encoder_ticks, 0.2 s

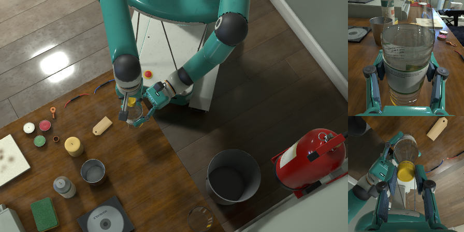R joints -22 60 45 -19 84 -161, 609 -20 223, 0 0 -100, 13 -99 0, 31. L joints -1 68 108 143 69 -13, 616 -27 89, 76 -65 -9, -65 -76 0, 58. Torso joints 516. Camera 1059 163 1531, -31 -3 -95, -23 97 4
1794,2728,2556,1836,3001,211,31,2033,2819,3278,3675,2832,1897,58,516

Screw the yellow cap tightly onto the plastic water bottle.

1795,2730,2559,1836,2997,415,0,2033,2819,3278,3675,2832,1897,49,516
